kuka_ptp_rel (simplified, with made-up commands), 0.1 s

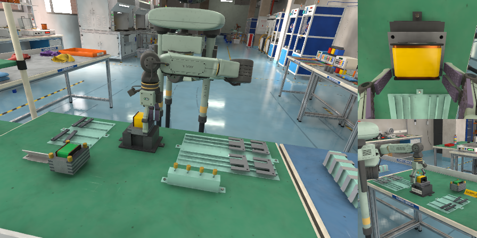R joints -58 100 77 126 74 94 20, 599 -45 88, 0 0 -100, -100 0 0, 100. Torso joints 613. Base. Camera 1325 186 466, -90 -14 -42, -18 98 6

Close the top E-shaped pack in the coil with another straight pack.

GRIP(110.4)
